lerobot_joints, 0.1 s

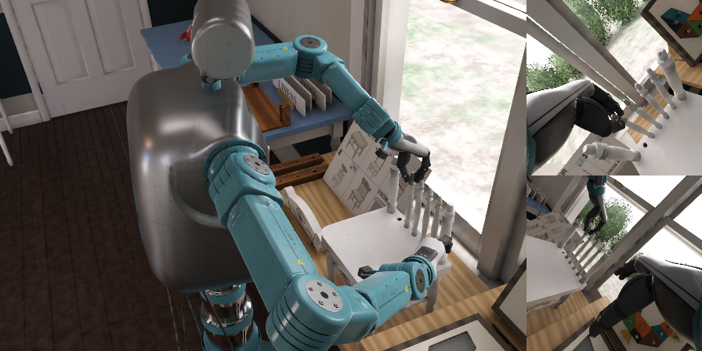R joints 57 90 -84 123 44 -2 28, 415 -300 363, 34 25 -91, 73 54 42, 96, tips 15 -12 123, 21 106 124, 4 106 125. L joints 91 14 -100 95 44 -73 85, 526 -3 373, 6 1 -100, -99 11 -5, 7, tips 15 -35 124, 23 -56 126, 6 -58 125. Torso joints 381. Base. Camera -70 -994 1216, 16 79 -59, 97 -25 -7
{"right_j1.pos": 56.7, "right_j2.pos": 90.5, "right_j3.pos": -84.3, "right_j4.pos": 123.1, "right_j5.pos": 43.8, "right_j6.pos": -1.7, "right_j7.pos": 28.0, "right_grip.pos": 100, "right_thumb_x.pos": 15.0, "right_thumb_y.pos": -12.0, "right_thumb_z.pos": 123.1, "right_index_x.pos": 21.2, "right_index_y.pos": 105.6, "right_index_z.pos": 124.2, "right_middle_x.pos": 4.1, "right_middle_y.pos": 106.3, "right_middle_z.pos": 125.3, "left_j1.pos": 90.5, "left_j2.pos": 14.3, "left_j3.pos": -100.1, "left_j4.pos": 95.2, "left_j5.pos": 44.4, "left_j6.pos": -73.2, "left_j7.pos": 84.9, "left_grip.pos": 7, "left_thumb_x.pos": 14.5, "left_thumb_y.pos": -34.9, "left_thumb_z.pos": 124.3, "left_index_x.pos": 23.5, "left_index_y.pos": -56.0, "left_index_z.pos": 125.5, "left_middle_x.pos": 6.3, "left_middle_y.pos": -58.0, "left_middle_z.pos": 125.5, "t1.pos": 381.0, "forward.pos": 0.0, "left.pos": 0.0, "turn_left.pos": 0.0}

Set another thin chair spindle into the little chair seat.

{"right_j1.pos": 56.7, "right_j2.pos": 90.5, "right_j3.pos": -84.3, "right_j4.pos": 123.1, "right_j5.pos": 43.8, "right_j6.pos": -1.8, "right_j7.pos": 28.0, "right_grip.pos": 100, "right_thumb_x.pos": 15.0, "right_thumb_y.pos": -12.0, "right_thumb_z.pos": 123.1, "right_index_x.pos": 21.2, "right_index_y.pos": 105.6, "right_index_z.pos": 124.3, "right_middle_x.pos": 4.0, "right_middle_y.pos": 106.3, "right_middle_z.pos": 125.3, "left_j1.pos": 90.5, "left_j2.pos": 14.3, "left_j3.pos": -100.1, "left_j4.pos": 95.3, "left_j5.pos": 44.4, "left_j6.pos": -73.3, "left_j7.pos": 84.8, "left_grip.pos": 9, "left_thumb_x.pos": 14.5, "left_thumb_y.pos": -33.3, "left_thumb_z.pos": 124.3, "left_index_x.pos": 23.5, "left_index_y.pos": -57.1, "left_index_z.pos": 125.5, "left_middle_x.pos": 7.0, "left_middle_y.pos": -59.5, "left_middle_z.pos": 125.5, "t1.pos": 380.9, "forward.pos": -0.1, "left.pos": 0.1, "turn_left.pos": 0.0}
